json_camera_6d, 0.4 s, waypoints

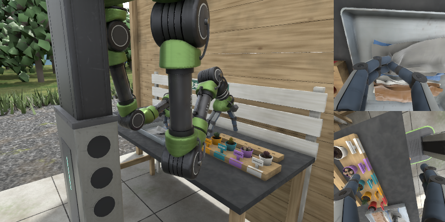R 230 82 903, 1 97 25, -90 11 -41, 126, tips 0 -75 145, 12 74 146, -12 74 146. L 13 119 1380, 1 97 25, -55 -20 81, 0, tips 0 5 141, 12 -5 143, -12 -6 143. Base. Camera 1320, -1 -97 -25
{"right": {"position": [0.230, 0.082, 0.903], "rotation": [0.426, 0.226, -0.876, -0.905, 0.112, -0.411], "gripper": 0.126, "thumb": [0.000, -0.075, 0.145], "index": [0.012, 0.074, 0.146], "middle": [-0.012, 0.074, 0.146]}, "left": {"position": [0.013, 0.119, 1.380], "rotation": [-0.834, 0.147, -0.532, -0.552, -0.205, 0.808], "gripper": 0.000, "thumb": [0.000, 0.005, 0.141], "index": [0.012, -0.005, 0.143], "middle": [-0.012, -0.006, 0.143]}, "base": [0.000, 0.000, 0.000]}

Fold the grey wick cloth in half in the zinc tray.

{"right": {"position": [0.230, 0.082, 0.903], "rotation": [0.426, 0.226, -0.876, -0.905, 0.112, -0.411], "gripper": 0.126, "thumb": [0.000, -0.075, 0.145], "index": [0.012, 0.074, 0.147], "middle": [-0.012, 0.074, 0.146]}, "left": {"position": [0.015, 0.118, 1.382], "rotation": [-0.831, 0.146, -0.537, -0.557, -0.203, 0.806], "gripper": 0.000, "thumb": [0.000, -0.016, 0.128], "index": [0.012, 0.011, 0.135], "middle": [-0.012, 0.010, 0.136]}, "base": [0.000, 0.000, 0.000]}
